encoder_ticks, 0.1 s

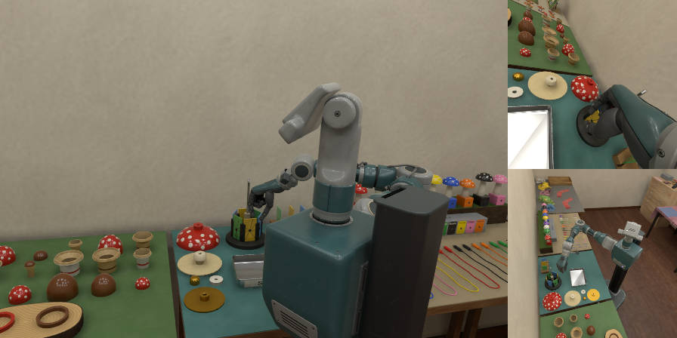R joints 122 85 -119 118 89 -47 16, 496 -272 144, 9 15 -98, 93 35 14, 6, tips 15 31 125, 16 62 125, 6 44 74, -10 40 66, -22 39 60. Torso joints 593. Base. Camera -314 581 653, 67 -68 -29, -70 -71 5
3438,3014,698,3392,3060,1515,2226,6,15,31,125,16,62,125,6,44,74,-10,40,66,-22,39,60,593,0,0,2048

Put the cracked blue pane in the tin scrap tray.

3410,2998,709,3281,3129,1537,2067,7,15,31,125,15,63,126,6,44,74,-10,40,66,-21,39,60,593,0,0,2048
